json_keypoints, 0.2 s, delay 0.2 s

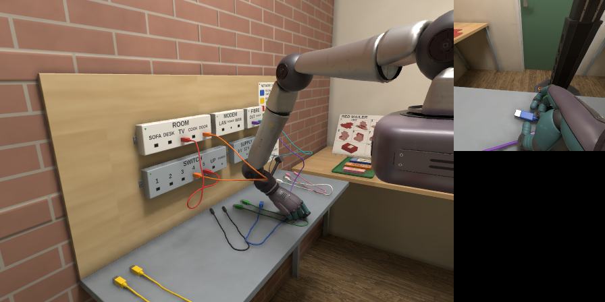R 431 -260 824, -3 -57 -82, -97 20 -11, 16, tips 19 26 106, 17 69 108, 6 43 74, -10 40 66, -22 39 59. Base. Camera 80 568 1278, 61 -76 -24, -79 -62 -4
{"arm": {"points": [434.6, -191.8, 922.5, 448.6, -263.5, 825.6, 414.0, -256.2, 821.8], "thumb": [18.7, 25.6, 105.6], "index": [16.9, 69.3, 107.7], "middle": [5.8, 43.1, 74.0], "ring": [-9.7, 39.9, 66.3], "little": [-21.6, 39.5, 59.4]}, "base": [0.0, 0.0, 0.000]}

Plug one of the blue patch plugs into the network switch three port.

{"arm": {"points": [428.7, -191.0, 924.1, 443.0, -262.7, 827.0, 406.6, -255.1, 823.3], "thumb": [14.7, 23.6, 107.5], "index": [16.8, 69.0, 107.7], "middle": [5.7, 43.1, 74.1], "ring": [-9.7, 39.9, 65.6], "little": [-21.5, 39.5, 59.5]}, "base": [0.1, 0.0, 0.000]}
